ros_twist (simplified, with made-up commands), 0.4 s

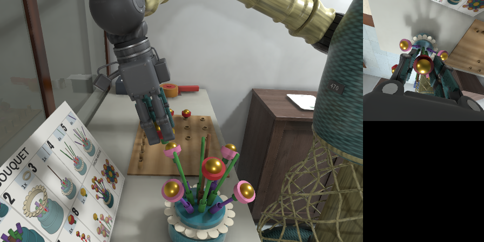R 726 161 1079, -32 4 -95, -14 -99 1, 40. Base. Camera 778 611 1324, -18 -87 -45, -98 17 6

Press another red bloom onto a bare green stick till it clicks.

twist: {linear: {x: -0.035, y: -0.004, z: -0.032}, angular: {x: 0.02, y: 0.00, z: 0.00}}
gripper: {position: 0.030}
cmd_vel: {linear: {x: 0.000, y: 0.000}, angular: {z: 0.000}}
